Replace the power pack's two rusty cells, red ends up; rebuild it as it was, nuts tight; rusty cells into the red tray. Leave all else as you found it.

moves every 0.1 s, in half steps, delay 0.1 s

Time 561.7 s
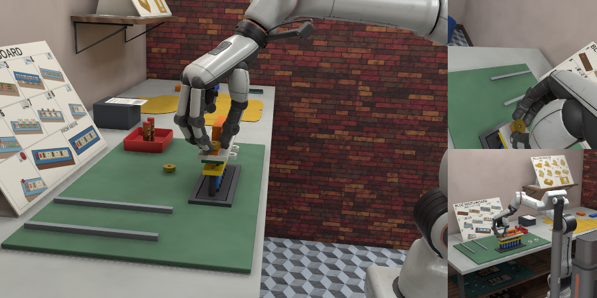C518 R499566447502600499404501473017t521547676i534586678m509585676r486557587l470556578e630518455

R500498500501562501500r500501496l500501497
R501498499501560501500t503515496r500501496l500501497
R501498499501560501500
R500498500501562501500m499495499r499501496l500501497
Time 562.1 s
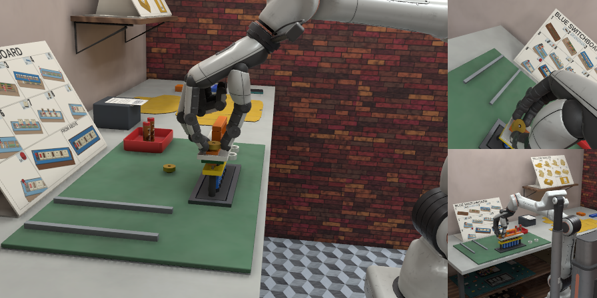C518 R499565447501600499402501519017t521547676i534586678m509585677r486558583l470557575e634519456

R500498500501566501500
R500498500501570499500t502514496i499492498m500496499r499501497l500501498
R500498500501562499500t503512497r500502498l500501499
R499498501501536499500t503511497i499494499m499493497
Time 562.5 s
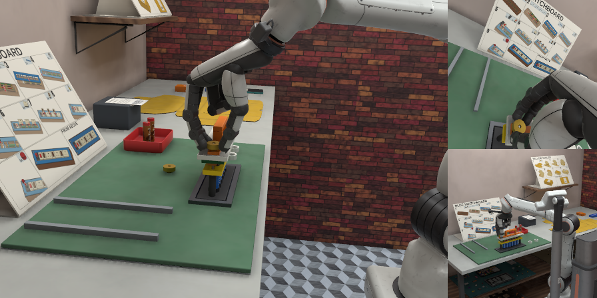C518 R499565446499600499419500558019t520546676i534584677m510590679r486559580l469559573e629518457

Rt504510497i499497499r500502499
Rt504509498i500499500m499493497
Rt504509498i500501500
R504500504501498499500t502505499i499500500m499496498
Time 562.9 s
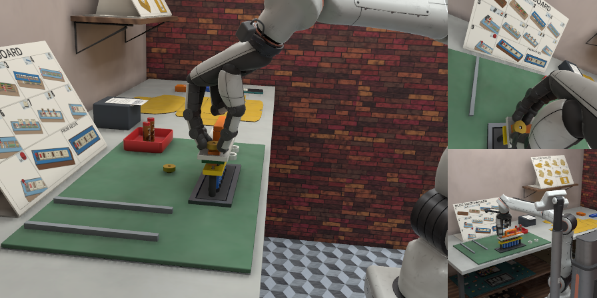C518 R499565446499600499422500562020t521546676i533584677m510590679r486561579l469559572e627518457

R503500503501494499500t500501500i500499500m500499500
R501500504501480499500t499499500i500499500m500501500r500499500
R501500504500452497500t499498500i500501500m500502500
R503500503500432500500t499498500i500502500m500503500
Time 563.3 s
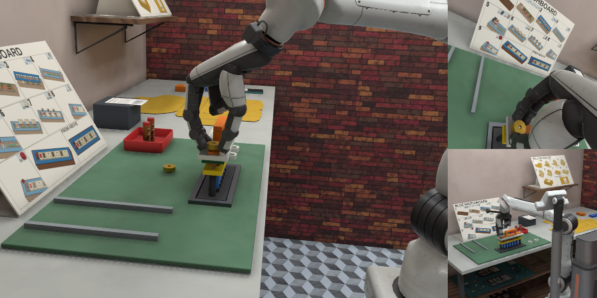C518 R499565447501600500411501546023t521543677i533585678m510591679r486560580l469559572e630518457

R503498503499430501500t499498500i500503500m500503500r500501500
R503498503499434501500t499498499i500502499
R501498501499440501500t500499499
R501498501499440501500
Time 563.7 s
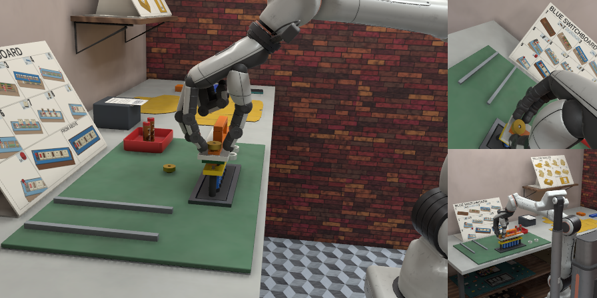C518 R499566447502600501400502498028t520541676i533588677m510594679r486561580l469559572e633518456

R500496503497440503500
R500498503497438503500
R500498503499436501500i500502501r500499502l500499502
R499500501500434500500t500500501m499499499r500498506
